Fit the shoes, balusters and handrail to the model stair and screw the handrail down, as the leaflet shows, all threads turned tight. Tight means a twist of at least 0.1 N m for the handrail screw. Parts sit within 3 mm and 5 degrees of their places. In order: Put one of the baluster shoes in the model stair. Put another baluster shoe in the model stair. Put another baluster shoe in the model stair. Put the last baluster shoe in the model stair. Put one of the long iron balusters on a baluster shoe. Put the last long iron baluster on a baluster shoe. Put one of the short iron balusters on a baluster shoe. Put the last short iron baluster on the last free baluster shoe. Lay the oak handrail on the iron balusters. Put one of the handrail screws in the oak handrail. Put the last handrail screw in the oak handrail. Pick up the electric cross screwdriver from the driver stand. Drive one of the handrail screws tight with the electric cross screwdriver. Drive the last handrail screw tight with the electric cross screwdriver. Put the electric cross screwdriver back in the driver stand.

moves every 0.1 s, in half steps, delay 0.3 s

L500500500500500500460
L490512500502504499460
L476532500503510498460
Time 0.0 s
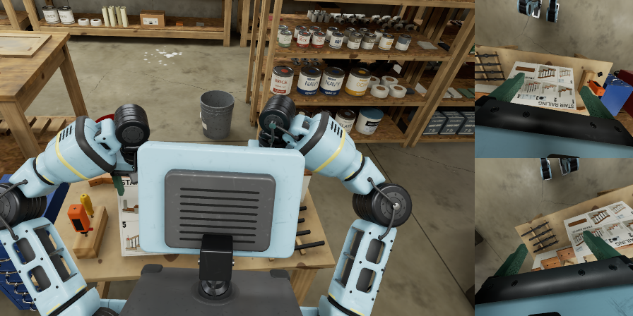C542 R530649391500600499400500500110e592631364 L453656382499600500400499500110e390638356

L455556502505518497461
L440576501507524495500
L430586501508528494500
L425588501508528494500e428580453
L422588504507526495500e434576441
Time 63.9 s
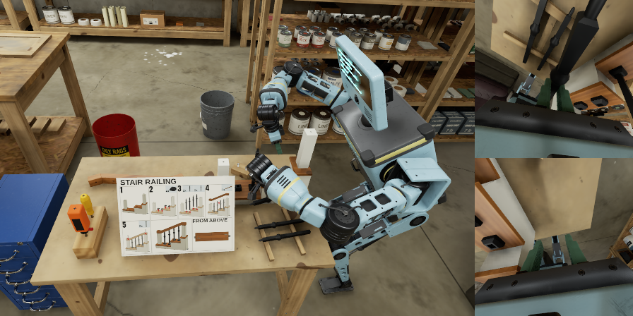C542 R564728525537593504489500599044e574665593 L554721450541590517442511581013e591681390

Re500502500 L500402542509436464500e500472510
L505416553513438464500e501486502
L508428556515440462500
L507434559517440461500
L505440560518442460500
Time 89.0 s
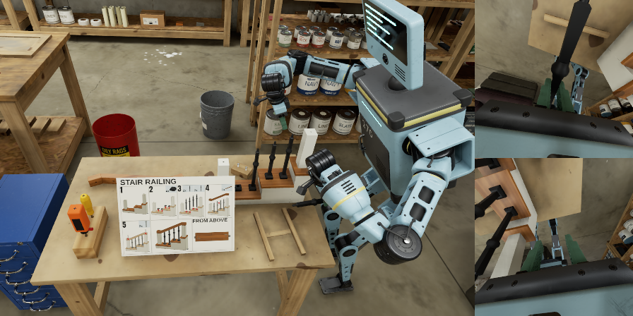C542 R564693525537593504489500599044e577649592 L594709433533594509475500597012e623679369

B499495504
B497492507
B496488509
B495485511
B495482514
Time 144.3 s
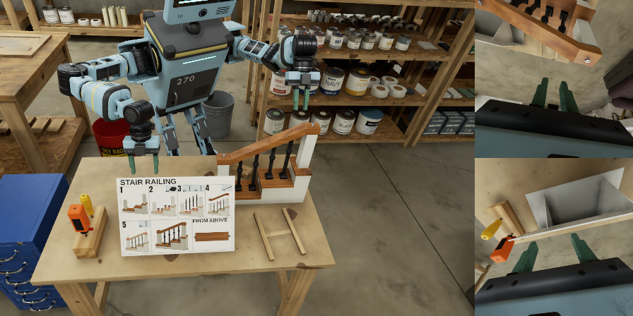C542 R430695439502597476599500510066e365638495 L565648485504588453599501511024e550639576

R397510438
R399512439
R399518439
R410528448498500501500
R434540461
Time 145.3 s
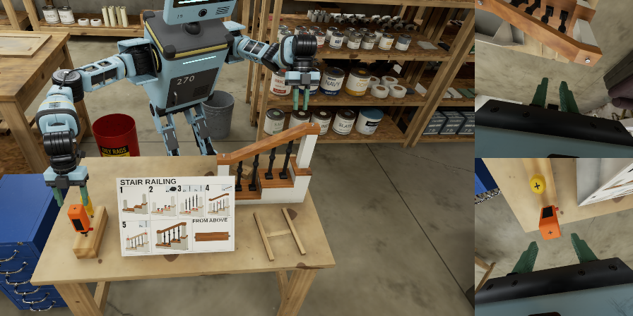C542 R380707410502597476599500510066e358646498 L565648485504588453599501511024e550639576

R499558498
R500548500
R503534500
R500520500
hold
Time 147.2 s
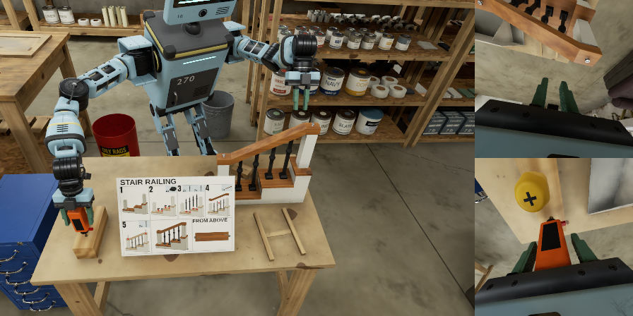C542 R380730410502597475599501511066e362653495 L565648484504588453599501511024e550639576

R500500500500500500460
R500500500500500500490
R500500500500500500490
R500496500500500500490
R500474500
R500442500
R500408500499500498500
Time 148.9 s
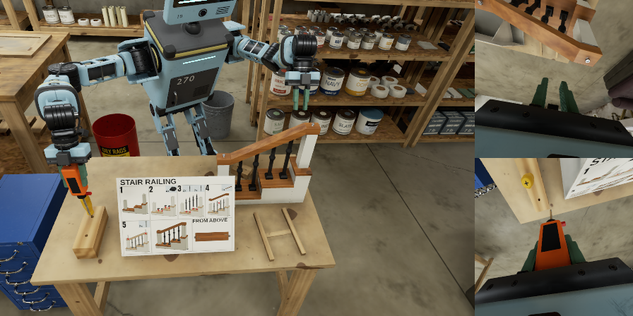C542 R390681413507595469599496511042e356639500 L565648484504588453599501511024e550639576

R578424552
R584440561
R590454569502498503500
R593466574505498504500e536466492
R593476576506500505500e540462494
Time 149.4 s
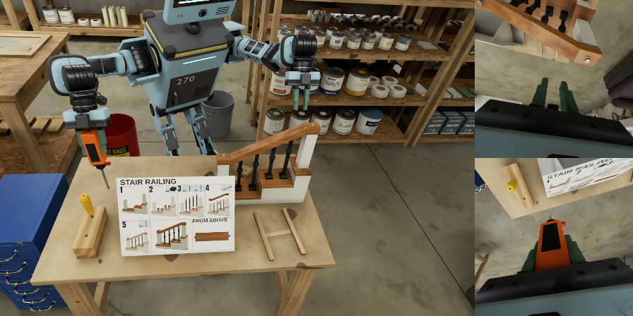C542 R408656422511593465599493511042e359631500 L565648484504588453599501511024e550639576

R591482578506500505500e544464493
R591486578506500505500e551464493
R594488578508500504500
R596494577508500504500
R596500574505498504500
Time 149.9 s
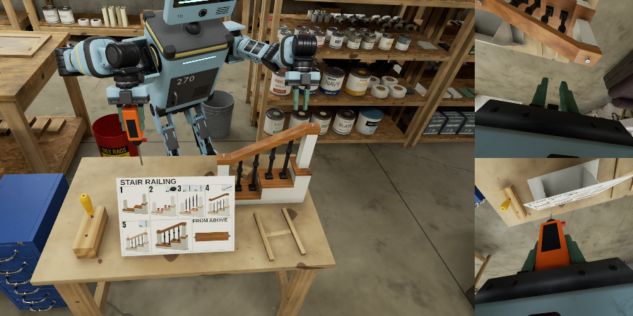C542 R433647442507595468599497511042e369622498 L565648484504588453599501511024e550639576

R595504572505498504500e569472498
R597512571e572474501
R598518570503500500500e579480501
R597524569e583486503
R598526566e585488506
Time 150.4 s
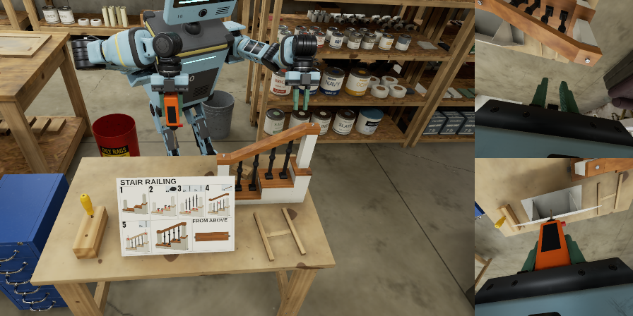C542 R459646462503596474599500511042e386614496 L565648484504588453599501511024e550639576

R597532564500500500500e587494509
R593530562e588496514
R577528551
R556522538502500499500
R529520521
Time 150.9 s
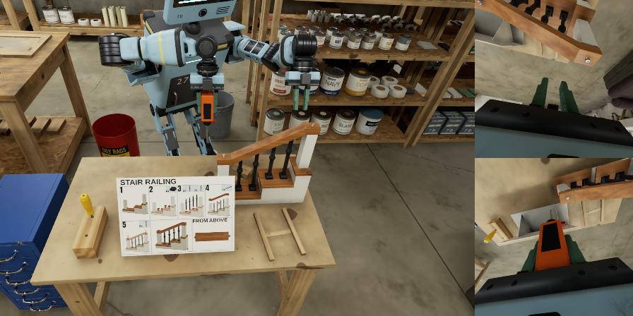C542 R486653480502597475599501511042e409610497 L565648484504588453599501511024e550639576

R510518508
R500510500
hold
R500498500
hold
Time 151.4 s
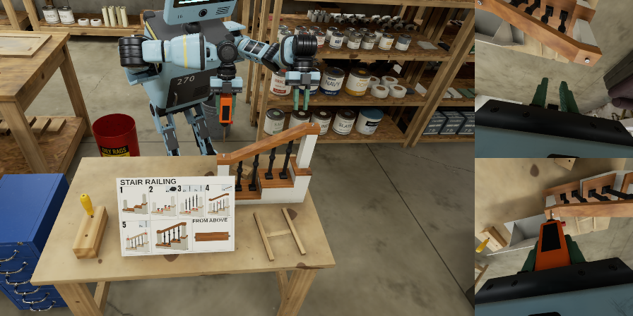C542 R499661488502597476599501511042e422612499 L565648484504588453599501511024e550639576

hold
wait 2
R502500479
R504504458498500501500
R504516461
R503524476
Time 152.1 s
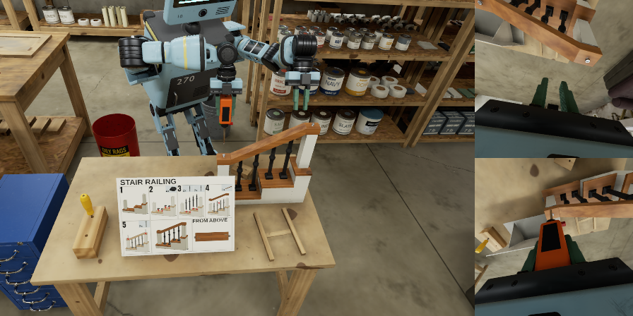C542 R500661488502597475599501511042e421612499 L565648484504588453599501511024e550639576

R500524490499500498500
R500516497
R498512501
R498510501
R500504500
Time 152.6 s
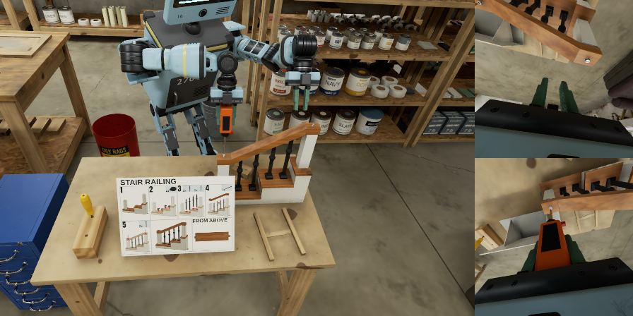C542 R500666481502597475599501511042e422615497 L565648484504588453599501511024e550639576

hold
R501498502
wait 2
R500504500
R500508500
R500514500
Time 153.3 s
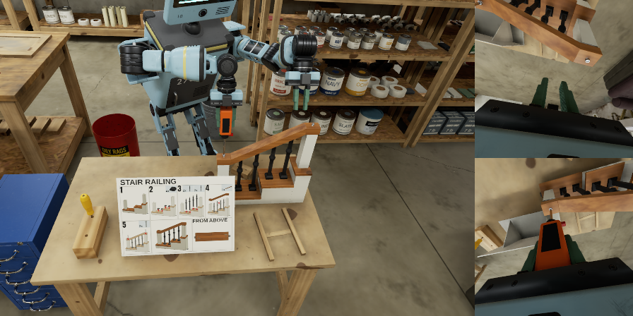C542 R500668481502597475599501511042e422616497 L565648484504588453599501511024e550639576

hold
R500516500
hold
hold
hold
R500514497
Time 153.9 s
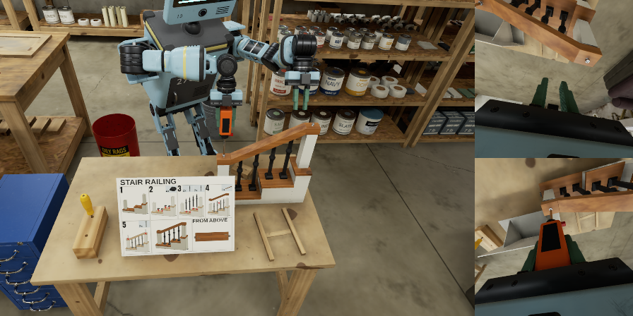C542 R500668481502596474599501511042e422617497 L565648485504588453599501511024e550639576

hold
hold
R500512500
R500514500
hold
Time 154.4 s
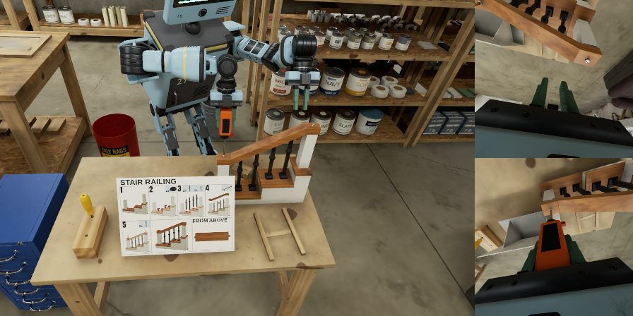C542 R500669481502597474599501511042e422617496 L565648485504588453599501511024e550639576

hold
hold
hold
R500514500
hold
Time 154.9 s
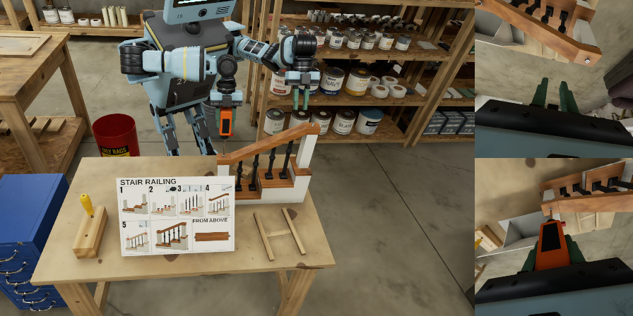C542 R500669481502597474599501511042e422617496 L565648485504588453599501511024e550639576

R499514498
hold
R502514499
R502514499
R500514500
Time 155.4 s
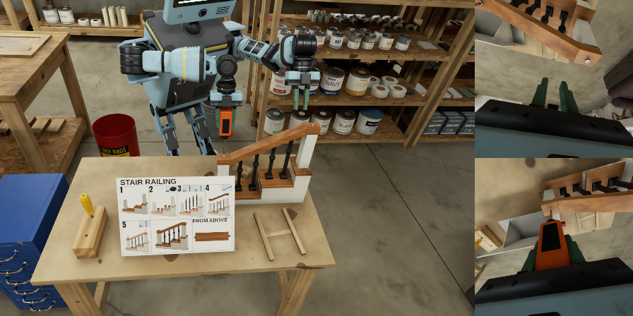C542 R500669481502597474599500511042e422617496 L565648485504588453599501511024e550639576

hold
hold
R500514497
hold
R500514500
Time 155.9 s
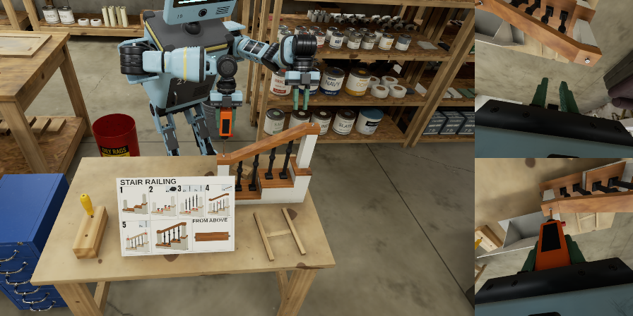C542 R500669481502597474599501511042e422617496 L565648485504588453599501511024e550639576

R500514500
hold
hold
R500516500
hold
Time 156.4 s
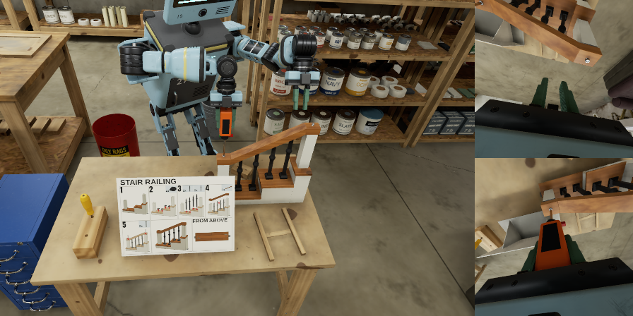C542 R500670481502597474599501511042e422617496 L565648485504588453599501511024e550639576

hold
R500514497
hold
R499514498
hold
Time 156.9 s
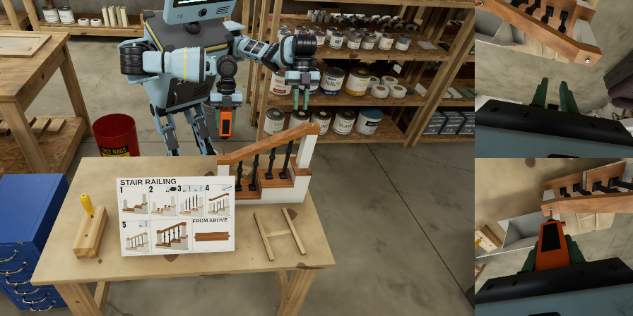C542 R500670481502596474599501512042e422617496 L565648485504588453599501511024e550639576

R499516498
hold
hold
R500510500500498500500
R501504502500492500500
R501498502
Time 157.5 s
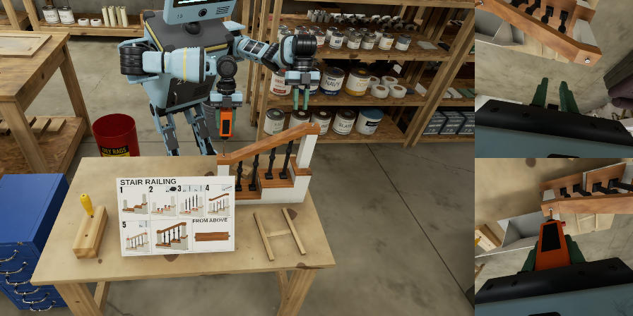C542 R500670481503597474599501512042e422617496 L565648485504588453599501511024e550639576

R500494500500496500500
R498484501
R498478501500500500500
hold
R501496502
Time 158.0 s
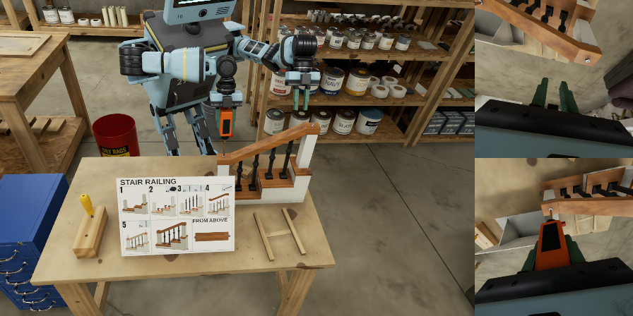C542 R500669481504596474599501517042e421617496 L565648484504588453599501511024e550639576

hold
hold
R498476501500498500500
R498450504500496500500
R494426512500486500500
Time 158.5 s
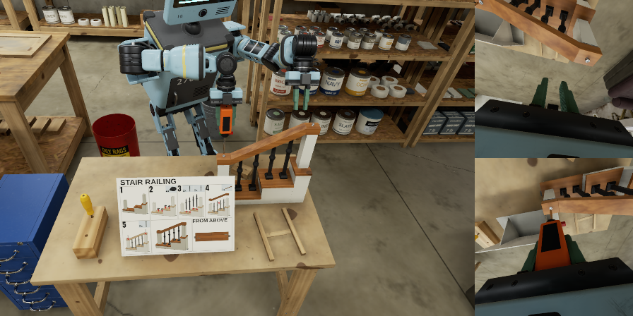C542 R500667481503596474599501516042e421616497 L565648484504588453599501511024e550639576

R488412521500474500500
R484400526500468500500
R482396527501466502500e482460520
R482400527501468502500e483462522
R484408526500470500500e488468521
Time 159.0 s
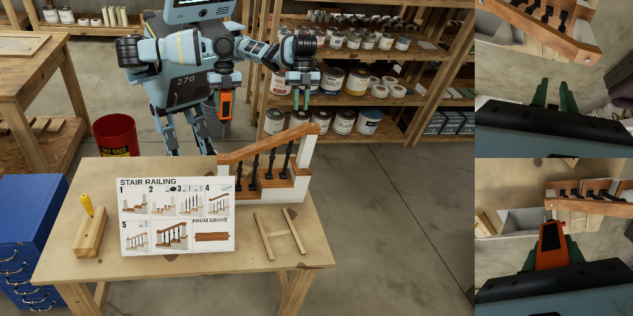C542 R499650484507596475595501530042e419611499 L565648484504588453599501511024e550639576

R487426519500476500500e493476517
R490444514500482500500e498480514
R494462509500488500500
R497478507500492500500
R498490504
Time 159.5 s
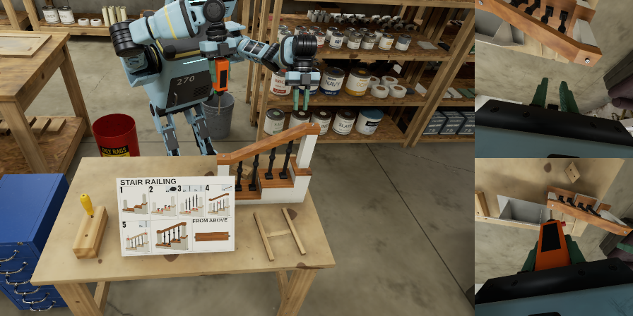C542 R494626490513597478584501555042e416602504 L565648485504588453599501511024e550639576

hold
R500498500
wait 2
B501502500
B504506500
B507511500
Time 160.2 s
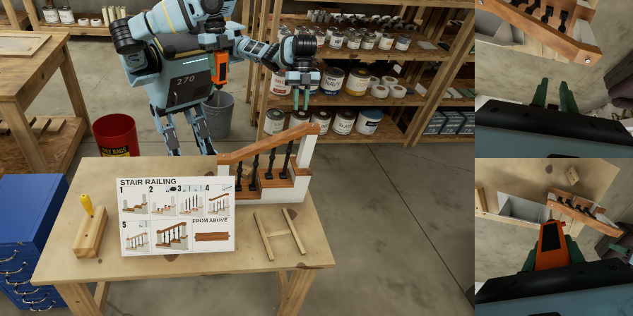C542 R494622492515597479581501559042e416600505 L565648484504588453599501511024e550639576

B509515500
R504500499501500502500 B511519500
B514523500
B516527501
R503498500 B518530501
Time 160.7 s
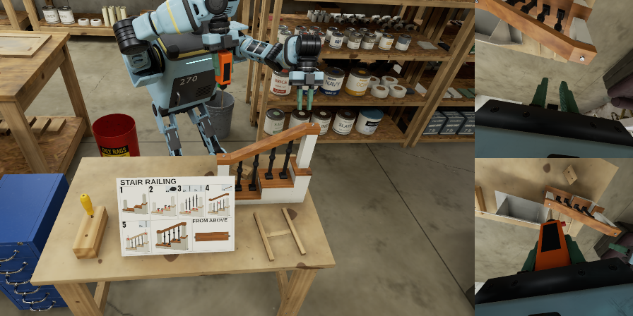C542 R498622492515597479581500559042e420600505 L570648485504588453599501511024e555639576

B519533500
B520535500
B521536500
B522537501
B523537501
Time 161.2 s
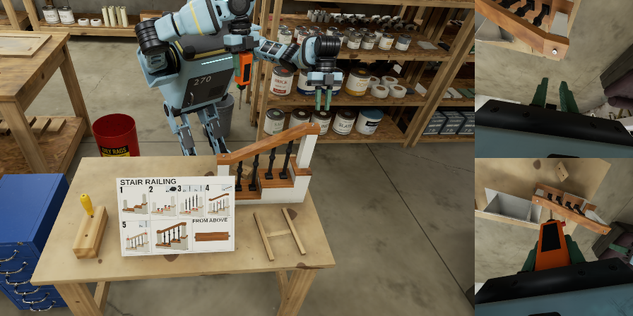C542 R516622494514597480581501559042e438600507 L587648487504588453599501511024e573639578

B522537500
B522537500
B521536500
B520534501
B519532500
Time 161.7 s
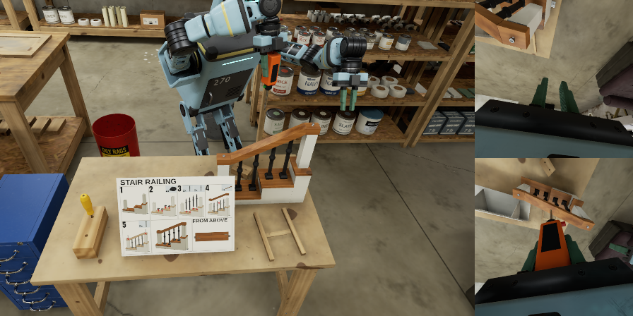C542 R542622496514597480581501559042e466600510 L613648489504588453599501512024e601639581

B517529500
B516526500
B514523501
B511519500
B508515500
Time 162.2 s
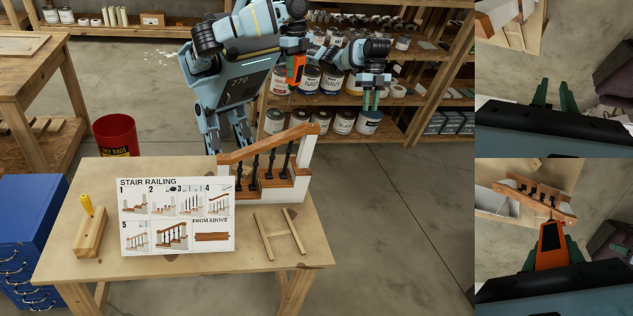C542 R561622498514597480581501559042e483600511 L632648491504588453599501512024e617639582

B506510500
B504506500
hold
hold
hold
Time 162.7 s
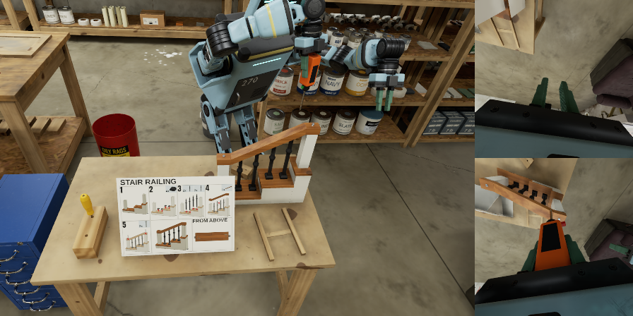C542 R572622499514597480581501559042e494600512 L643648493504588453599501512024e628639584

hold
hold
hold
hold
hold
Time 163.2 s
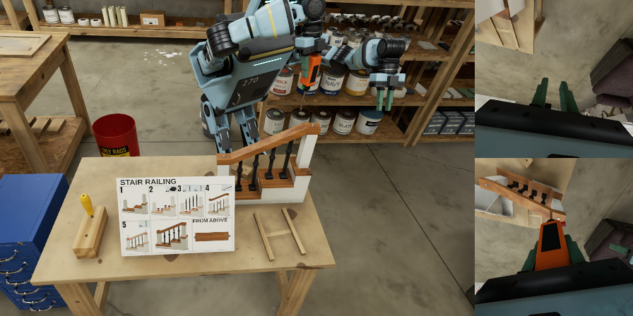C542 R572622499514597480581501559042e495600512 L644648492505588453599501512024e629639584

R515494494
R534490489
R538496488
R529502489499500498500
R514506495
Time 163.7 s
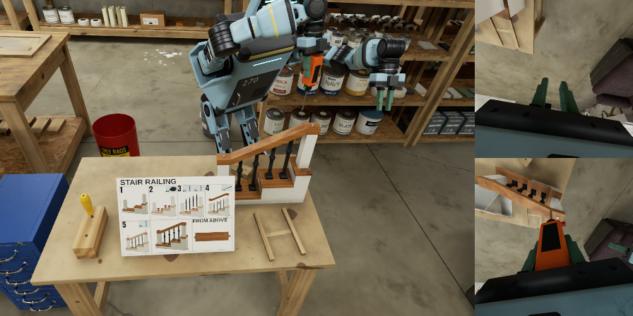C542 R576621498514597480581500559042e499600514 L644648492505588453599501512024e629639584

R503508498
R500506500
hold
hold
R498498501
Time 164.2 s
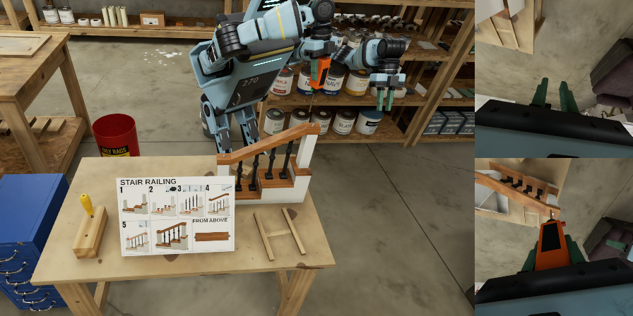C542 R580623496515597479581500559042e502601514 L644648492505588453599501512024e629639584

hold
hold
hold
R515500482
R525504466
R524518468
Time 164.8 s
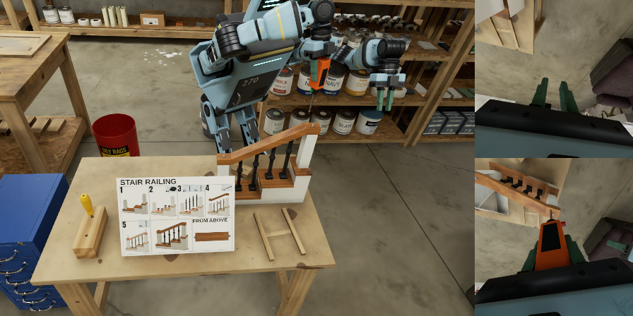C542 R580623496515597479581500559042e502601514 L644648492505588453599501512024e629639584

R516526481
R507524493
R500516497
R498514501
R498510501
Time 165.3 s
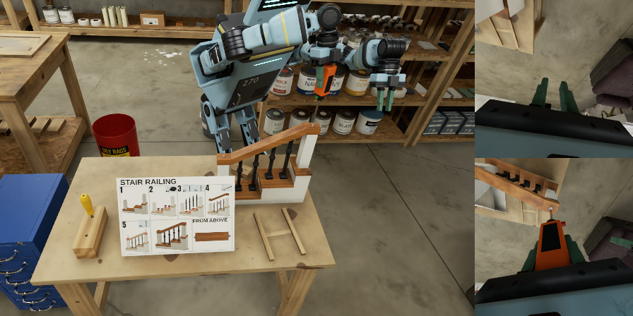C542 R585627490515597480581500559042e507604513 L644648492505588453599501512024e629639584

R500504500
hold
hold
R500500500
R500504500
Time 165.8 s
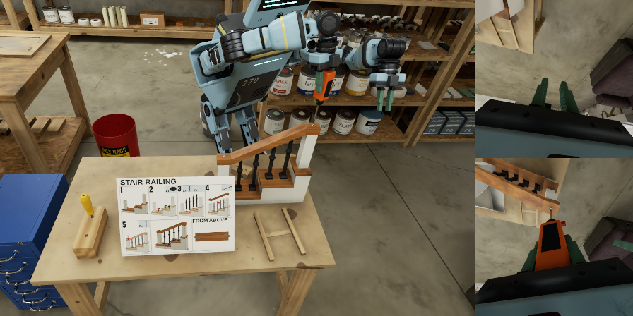C542 R585631490515597480581500559042e506606512 L644648492505588453599501512024e629639584

R500510500
R500514500
hold
hold
hold
hold
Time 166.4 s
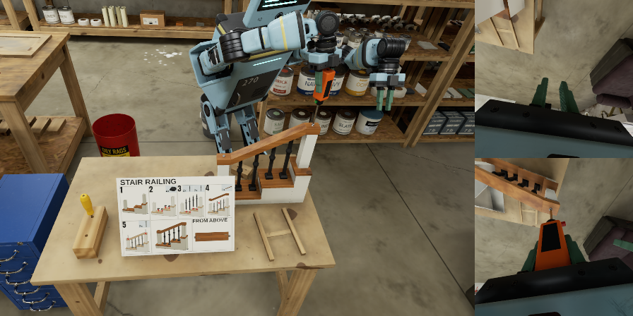C542 R584631490516596479581500559042e505606512 L644648493505588453599501512024e629639584

hold
R502514499
hold
hold
hold
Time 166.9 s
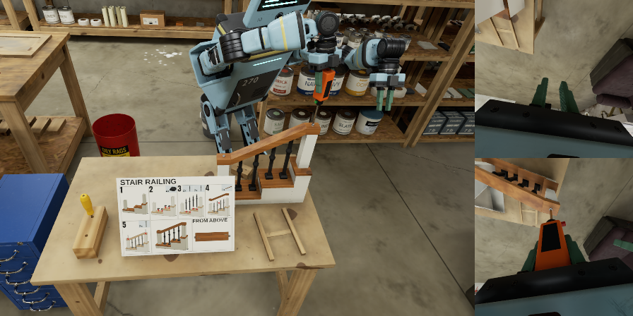C542 R584631490515597479581500559042e505606512 L644648493505588453599501512024e629639584

hold
R502514499
hold
hold
hold
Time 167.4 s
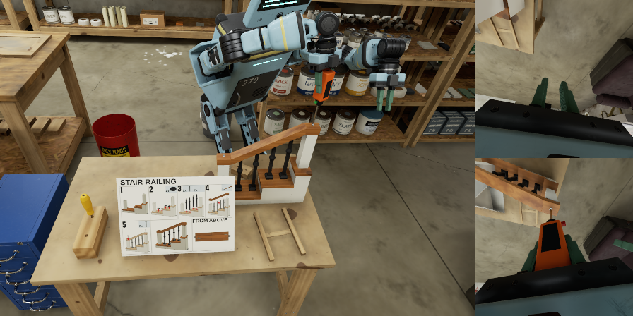C542 R584631490515597479581500559042e505606512 L644648493505588453599501512024e629639584

R500514497
hold
hold
hold
R502514499
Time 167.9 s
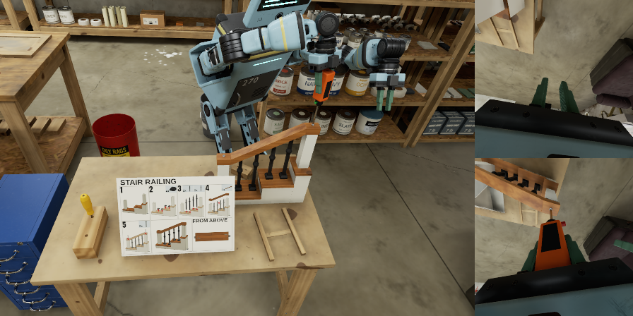C542 R584631490515597479581500559042e505606511 L644648493505588453599501512024e629639584

R502514499
hold
hold
R500514497
R500514497
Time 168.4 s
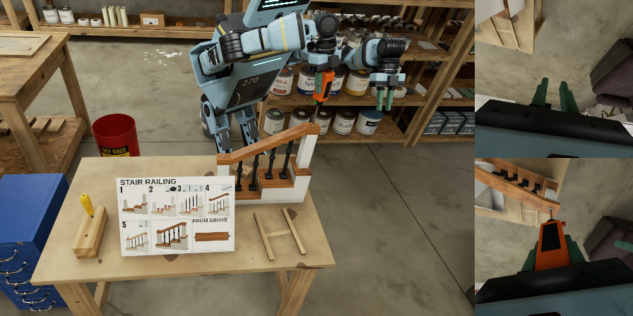C542 R584632490515596479581500559042e505606511 L644648493505588453599501512024e629639584

hold
hold
R502514499
hold
hold
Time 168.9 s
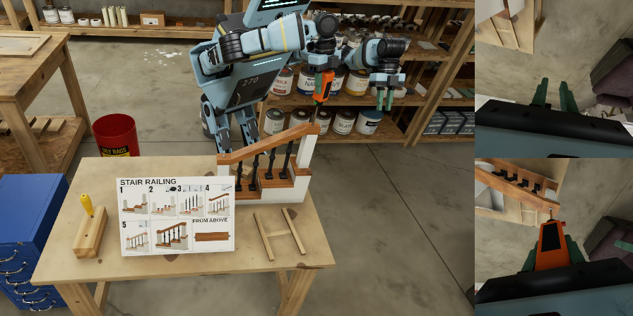C542 R584632490515597479581500559042e505606511 L644648493505588453599501512024e629639584

R500516497
hold
hold
hold
hold
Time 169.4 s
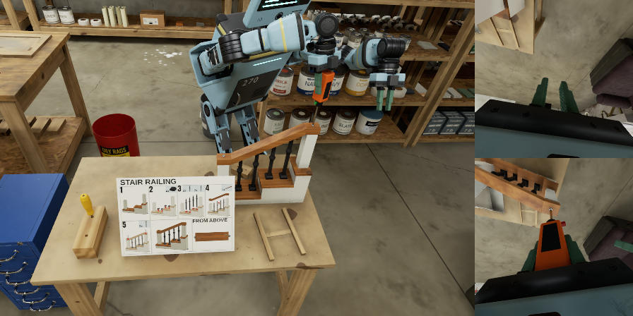C542 R584632490516596479581500559042e505606511 L644648493505588453599501512024e629639584

hold
R500514497
R500514497503504500500
hold
hold
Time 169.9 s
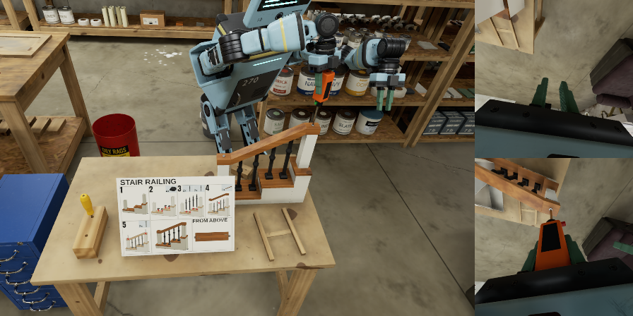C542 R585632490516596479579500561042e505606511 L644648493505588453599501512024e629639584

R500508500501498502500
R501502502500492500500
R500498503
R500492503
R500484503
R501478502
